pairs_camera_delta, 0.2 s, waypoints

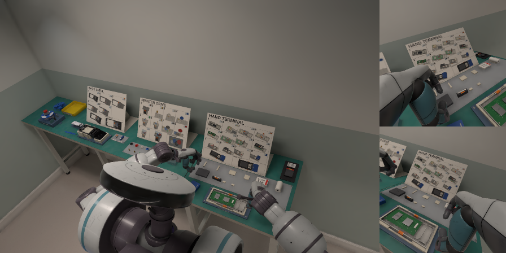R 302 361 1291, -11 63 77, 38 -69 62, 15, tips 24 33 133, 26 83 136, 9 54 92. L 36 232 1482, 41 77 49, -59 63 -50, 10, tips 24 -37 133, 26 -80 135, 9 -54 93. Base. Camera 1259, -13 -75 -64

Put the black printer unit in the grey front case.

R: position x=+46 y=-1 z=-38 rotation rx=+1.2 ry=-3.3 rz=-1.0 grip=+1 thumb thumb_x=+0 thumb_y=+0 thumb_z=+0 index index_x=+0 index_y=-1 index_z=+0 middle middle_x=+0 middle_y=+0 middle_z=+0 | L: position x=+56 y=+16 z=+11 rotation rx=+0.3 ry=-4.0 rz=+0.7 grip=-1 thumb thumb_x=+0 thumb_y=+0 thumb_z=-1 index index_x=+0 index_y=+0 index_z=+0 middle middle_x=+0 middle_y=+0 middle_z=+0 | base forward=+0 left=+0 turn_left=+0.0
